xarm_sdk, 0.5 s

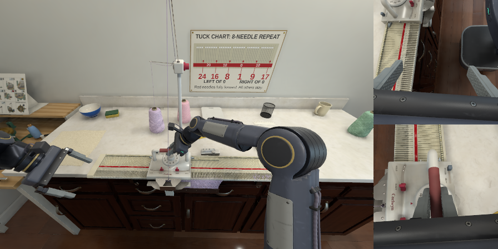R 543 86 1024, 15 62 -77, 98 -2 18, 17. L 355 368 1097, 17 -58 -80, -98 0 -20, 110. Base. Head 0 35. Camera 61 3 1527, 81 0 -58, 0 -100 0
right.set_servo_cartesian([542.8, 86.3, 1023.9, 167.0, -37.8, 96.9])
right.set_gripper_position(128)
left.set_servo_cartesian([355.4, 368.3, 1096.7, -165.8, -34.3, -97.9])
left.set_gripper_position(850)
base.move(0.0, 0.0, 0.0)
head.move(0.0, 35.5)

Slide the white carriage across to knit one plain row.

right.set_servo_cartesian([541.0, 17.9, 1023.7, 167.2, -37.4, 96.9])
right.set_gripper_position(0)
left.set_servo_cartesian([355.1, 367.9, 1097.0, -165.8, -34.3, -97.9])
base.move(0.1, 0.0, 0.0)
